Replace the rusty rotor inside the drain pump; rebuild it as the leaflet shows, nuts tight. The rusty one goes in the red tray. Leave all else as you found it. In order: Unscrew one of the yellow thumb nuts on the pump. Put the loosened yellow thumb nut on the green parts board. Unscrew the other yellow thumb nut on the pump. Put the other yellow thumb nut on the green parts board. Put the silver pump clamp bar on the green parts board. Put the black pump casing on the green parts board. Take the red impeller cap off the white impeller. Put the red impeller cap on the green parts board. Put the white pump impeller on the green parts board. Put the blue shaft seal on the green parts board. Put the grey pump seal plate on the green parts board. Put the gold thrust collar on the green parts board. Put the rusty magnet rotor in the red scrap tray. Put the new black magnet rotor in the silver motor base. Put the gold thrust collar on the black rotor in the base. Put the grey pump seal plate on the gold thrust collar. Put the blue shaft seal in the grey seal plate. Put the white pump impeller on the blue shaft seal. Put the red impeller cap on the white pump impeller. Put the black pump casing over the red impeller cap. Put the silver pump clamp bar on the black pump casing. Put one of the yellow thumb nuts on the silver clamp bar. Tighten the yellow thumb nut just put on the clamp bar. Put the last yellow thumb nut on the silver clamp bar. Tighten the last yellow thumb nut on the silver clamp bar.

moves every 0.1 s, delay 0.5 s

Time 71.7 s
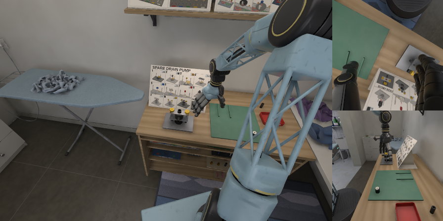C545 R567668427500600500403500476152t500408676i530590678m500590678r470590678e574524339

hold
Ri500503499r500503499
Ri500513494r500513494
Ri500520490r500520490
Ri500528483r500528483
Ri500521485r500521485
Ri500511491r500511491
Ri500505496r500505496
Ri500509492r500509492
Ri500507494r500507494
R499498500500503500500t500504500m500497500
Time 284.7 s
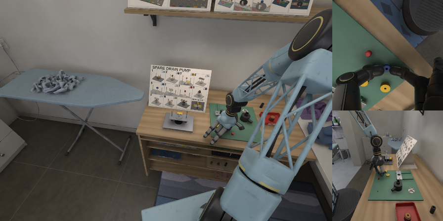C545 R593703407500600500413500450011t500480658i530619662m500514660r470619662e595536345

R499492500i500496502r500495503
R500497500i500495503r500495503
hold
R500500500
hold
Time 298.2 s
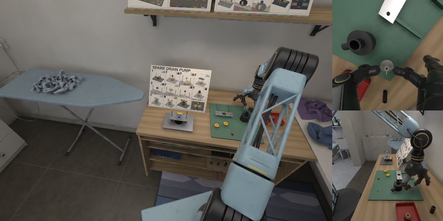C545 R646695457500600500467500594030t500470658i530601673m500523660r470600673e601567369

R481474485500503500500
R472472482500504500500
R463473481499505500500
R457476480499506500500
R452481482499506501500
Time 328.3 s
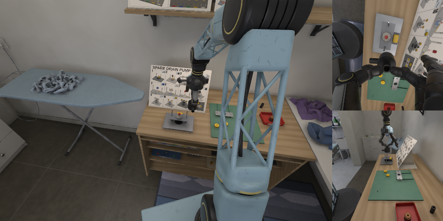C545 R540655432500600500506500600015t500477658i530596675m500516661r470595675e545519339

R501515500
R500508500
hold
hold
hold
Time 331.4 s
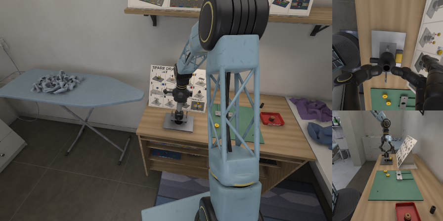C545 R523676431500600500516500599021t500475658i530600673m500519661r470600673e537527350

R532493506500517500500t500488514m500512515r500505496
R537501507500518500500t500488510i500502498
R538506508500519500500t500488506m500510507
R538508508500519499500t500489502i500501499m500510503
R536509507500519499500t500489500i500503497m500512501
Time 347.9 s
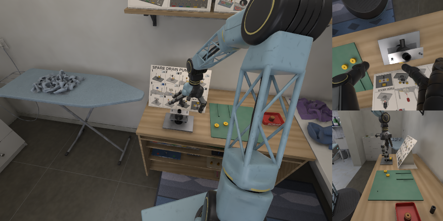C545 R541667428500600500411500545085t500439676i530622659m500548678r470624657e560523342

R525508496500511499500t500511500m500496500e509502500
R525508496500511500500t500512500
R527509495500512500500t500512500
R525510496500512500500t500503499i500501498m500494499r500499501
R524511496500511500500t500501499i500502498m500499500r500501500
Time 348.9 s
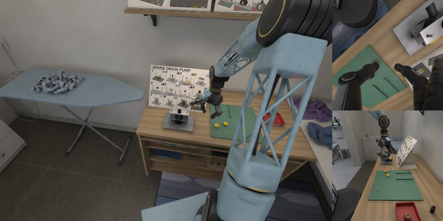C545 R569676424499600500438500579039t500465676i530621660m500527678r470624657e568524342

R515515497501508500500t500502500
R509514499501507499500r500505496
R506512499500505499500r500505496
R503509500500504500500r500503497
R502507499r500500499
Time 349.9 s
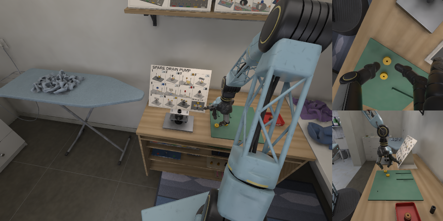C545 R585690421500600500465500594038t500468676i530620661m500529678r470624658e574531349

R500505500r500503497
R500511500r500501499
R500515500
R500516500
R500515500
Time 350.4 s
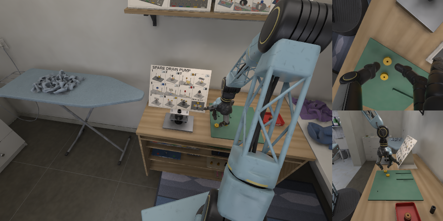C545 R585690421500600500465500594038t500468676i530620661m500529678r470623658e574531349

R500511500
R500505500
hold
hold
Rt500503500m500497500
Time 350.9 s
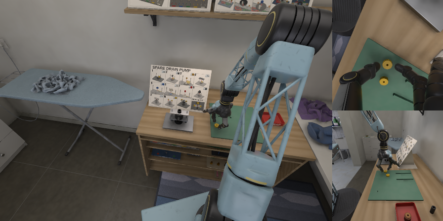C545 R585697421500600500465500594038t500468676i530620661m500529678r470625657e575534353

R500500500t500505500m500495500
Rt500505500m500495500
Rt500505500m500495500
Rt500505500m500495500
Rt500505500m500495500
Rt500504498i500504497m500493497r500498502
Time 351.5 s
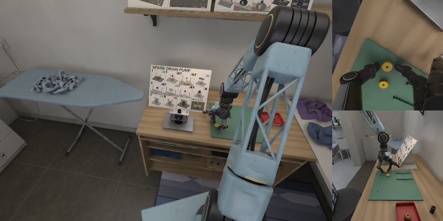C545 R585699421500600500465500594035t500469676i530620661m500528678r470625657e576536355

Rt500509496i500500499m500485494r500493506
Rt500514494i500495504m500478490r500493506
Ri500492506m500479492r500492506
Ri500492506m500479492r500492506
Ri500492506r500492506
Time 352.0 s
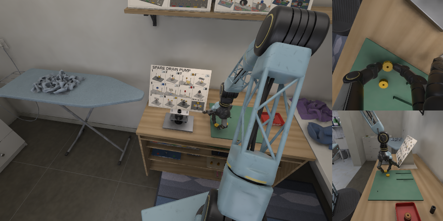C545 R585699421500600500465500594026t500474676i530620661m500524679r470625657e576536355

R500499500i500492505r500492505
R500496500i500492505r500492505
R500492500i500492505r500492505
R500488500i500492505r500492505
R500486500r500492504
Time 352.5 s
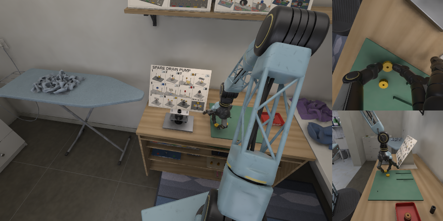C545 R585699421500600500465500594023t500475675i530613666m500522677r470614665e576536355

R500487500
R500491500
R500496500r500496502
hold
hold
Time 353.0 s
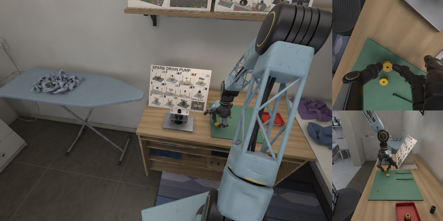C545 R585695421500600500465500594023t500475675i530601674m500522677r470602673e575534353

R499494500
R496487501500499500500
R488481502500497500500
R480478503500495500500
R470476505500494500500
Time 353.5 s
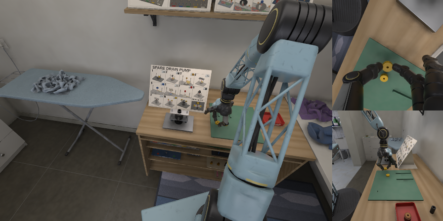C545 R585692421500600500465500594023t500475675i530599675m500522677r470595676e575532351

R461474506500493500500
R455476507499492500500
R452478508499491500500
R452480509500491500500
R451481508500491500500
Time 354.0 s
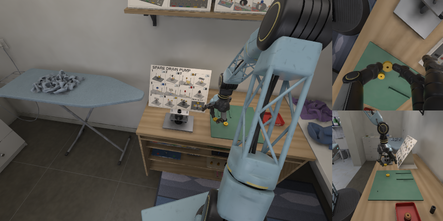C545 R579684422500600500461500592023t500475675i530599675m500522677r470594677e572528347

R450482508500491500500
R450483509500490500500
R449485508500490501500
R449487508500491501500
R450490508500492500500
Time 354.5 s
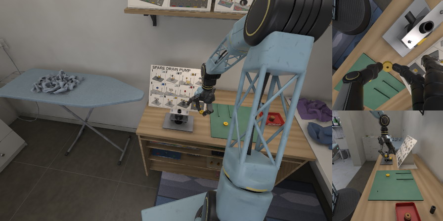C545 R554672426500600500447500585023t500476675i530599675m500522677r470594677e561523343

R451495508500492500500e487506510
R460504507500494500500e490508513
R472512505500495501500e491509514
R485516503e494508512
R494514501e498506508
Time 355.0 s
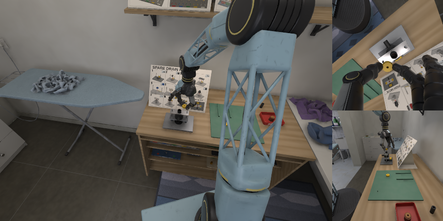C545 R527663430500600500433500574023t500476675i530599675m500522677r470594677e551522343

R500508500
R501503499
hold
hold
R500501501500499500500
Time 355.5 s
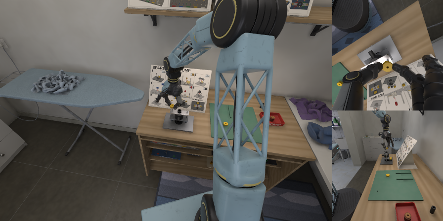C545 R511668433500600500426500568023t500476675i530599675m500522677r470594677e545526349

R500502500
R500503500
R501503500
R500503500
R500504500
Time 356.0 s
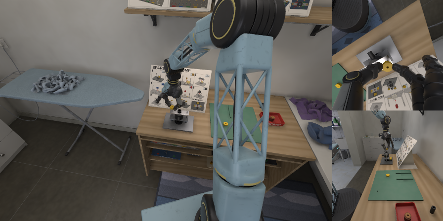C545 R511669433500600500426500568023t500476675i530599675m500522677r470594677e545527350

R500504500
R500503500
hold
hold
hold
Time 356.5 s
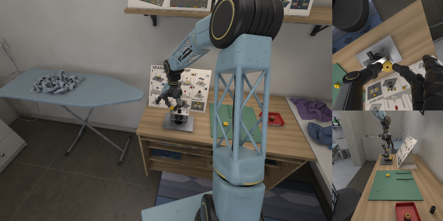C545 R511671433500600500426500567023t500476675i530599675m500522677r470594677e545527351

R500503500
R500505500
R500506500
R500505500500501500500
R500503500500507500500
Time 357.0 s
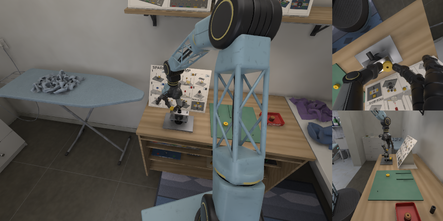C545 R511672433500600500426500567023t500476675i530599675m500522677r470594677e545528351

R500501500500512500500
R500501500500515500500
R500502500500516500500
R500502500500516500500
R500501499500518500500
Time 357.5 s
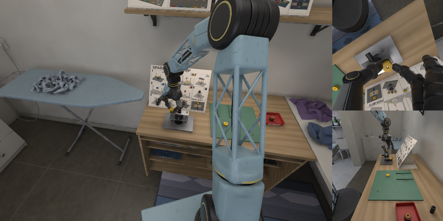C545 R511674433500600500427500569023t500475675i530599675m500522677r470594677e544529353

R500501499500528499500
R500502500500539499500
R500502500500544500500
R500501499500545500500
R500501499500545500500
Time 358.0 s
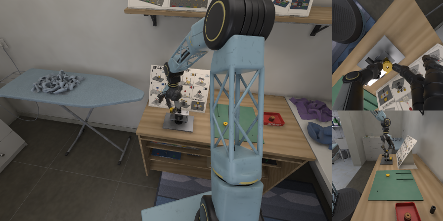C545 R511674433499600500449500586023t500475675i530599675m500522677r470594677e541528352

R500502499500545500500
R500502499499545500500
R500502499499545500500
R500502499500545499500
R500501499500542499500e485502498
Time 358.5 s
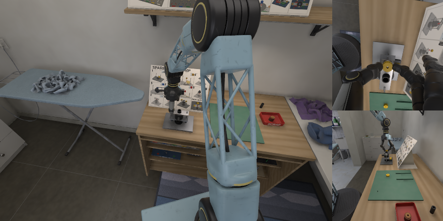C545 R511674433500600500511500599023t500476675i530599675m500522677r470594677e533527350

R500502499500526500500
R500502499500510500500
hold
hold
Rt500510497m500484494
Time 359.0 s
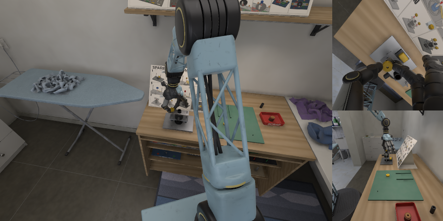C545 R511674433500600500585500552023t500476675i530599675m500522677r470594677e523527348

Rt500503499m500494498
Rt500499500m500500501
Rm500501500
Rt500499500
R500501500t500499500m500500499
Rt500497500m500502500
Rt500497500m500502500
hold
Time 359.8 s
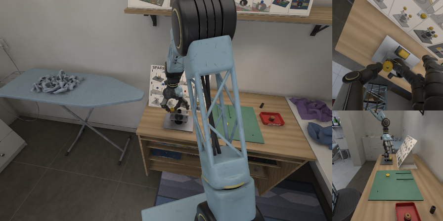C545 R511674433500600501593500538025t500475675i530599675m500523677r470594677e521528347

Rt500499500i500508495m500502500r500510495
R500500500500497500500t500499500i500514491r500517491
R500500500500481500500i500519487r500523486
R500500500500464500500t500499501i500515489r500519487
R501499500500457500500i500512491
R500499500499456501500i500507494r500507494
R500500500499455501500r500504496
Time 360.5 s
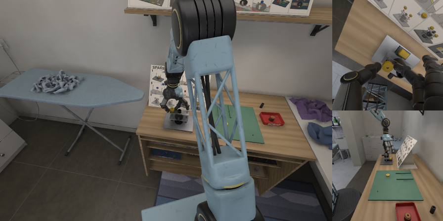C545 R511675433500600500593500538032t500471675i530600674m500526678r470596676e521528347

R502500501500458500500i500501499
R510499505500474500500i500505496r500503497
R516497508i500505496r500505496
R507499508
R493500505t500501499r500503497
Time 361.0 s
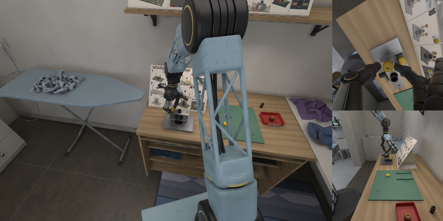C545 R511674433500600500555500584034t500470676i530624658m500527678r470622660e528527349

R483500505
R481500509t500504499
R484500516t500508498
R489500516t500510498
R493500492t500512498
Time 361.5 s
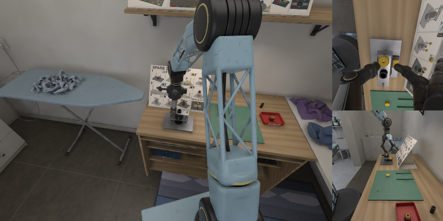C545 R515674435500600500517500599036t500468677i530625657m500527678r470624657e534528351

R498500466t500512498
R505499466t500508498
R510499483t500501500
R516502492499500500500t500497501
R518501490t500495501m500492499
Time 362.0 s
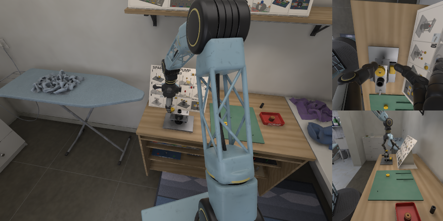C545 R508674440500600499517501598041t500463677i530623658m500527678r470625656e530531354

R515501484m500488499
R510501485m500484498
R507501509m500481497
R504502535m500482496
R496502534m500488497
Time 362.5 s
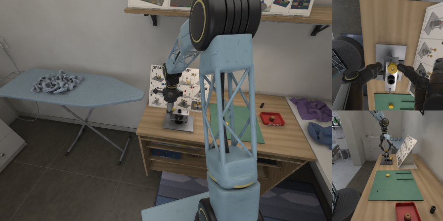C545 R510674429500600501517499599040t500474675i530623658m500537679r470625656e532525347

R488500515m500501500
R482498505m500506502
R481500509t500504500m500508502
R485501516t500506499
R490500516t500509498
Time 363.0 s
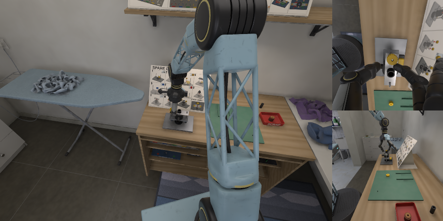C545 R516674432500600500517500598030t500470676i530623658m500523677r470625656e534527349

R494500492t500511498
R497500466t500512498
R504499465t500508498
R511499484t500501500
R517502493t500497501
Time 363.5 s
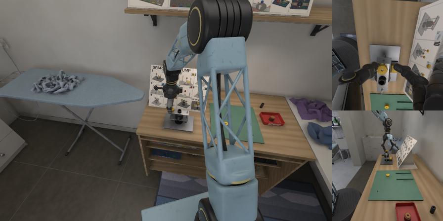C545 R509674438500600499517501599041t500463677i530623658m500527678r470625656e531530353

R519501490t500496501m500492498
R515501484m500488498
R511501485t500498500m500484497
R507501509m500481496
R504501535m500481496
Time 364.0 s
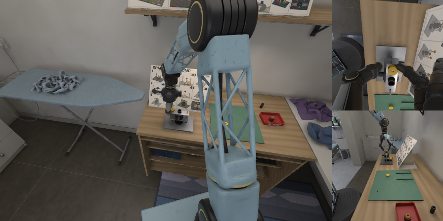C545 R508674430500600501517499599037t500474675i530623658m500534679r470625656e531526348

R496502535m500488497
R489500516m500499500
R483499505m500506502
R481501509t500504499m500508502
R485500516t500506499e496508509
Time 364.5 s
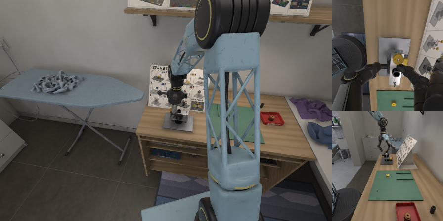C545 R516674427500600500518500598036t500470676i530623658m500530678r470625656e533524347

R490500516t500508499
R494500492t500510498
R498500466t500511498
R504499466t500507498m500501500
R511499484t500500499
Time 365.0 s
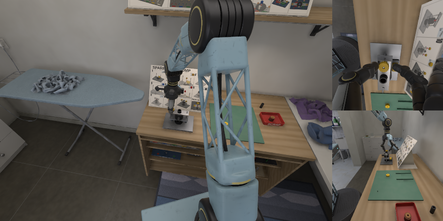C545 R510674436500600499517501599037t500464677i530623658m500525677r470625656e531529352

R517502493t500497500
R519501490m500492499
R515501484t500498501m500488498
R509501482m500484498
R504501486m500481497
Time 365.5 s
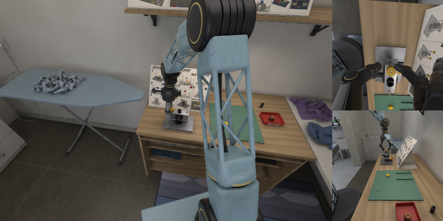C545 R507674430500600501517499598036t500473675i530623658m500532679r470625656e530526349

Rm500480496
Rm500485496
Rm500495499
R500500504m500501500
R503500524m500506502
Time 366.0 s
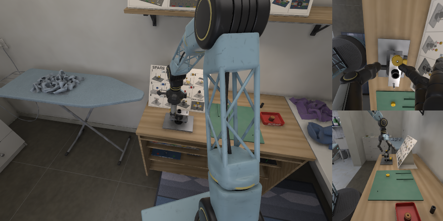C545 R515674425500600501518499598045t500470676i530623658m500539680r470625656e534523344

R504500543m500509502
R496501537m500516505
R487502516m500512503
R482499505t500501500m500504501
R481500509
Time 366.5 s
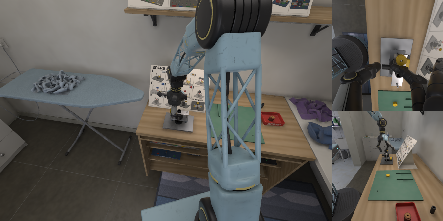C545 R515674424500600500518500598024t500470676i530623658m500518675r470625656e534523344

R485501517t500506499m500499500
R490500516t500508499
R494500492t500510498
R498500466t500511498
R505499466t500507498
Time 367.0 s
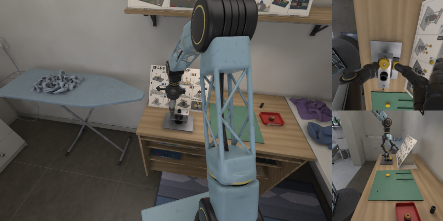C545 R512674436500600499517501598041t500465677i530623658m500529678r470625656e532529352

R511499484t500500499
R516502493t500497501
R518501490t500496501m500491498
R515501484m500488498
R511501485m500483496
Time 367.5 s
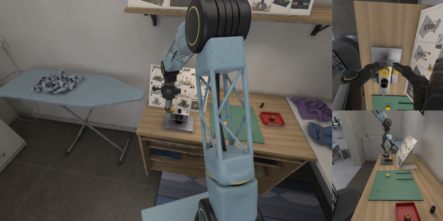C545 R507674433500600499518501598034t500471676i530623658m500528678r470625656e530528350

R508501509m500480496
R504501535m500481496
R496501535m500488497
R489500516m500499500
R483499506m500506502
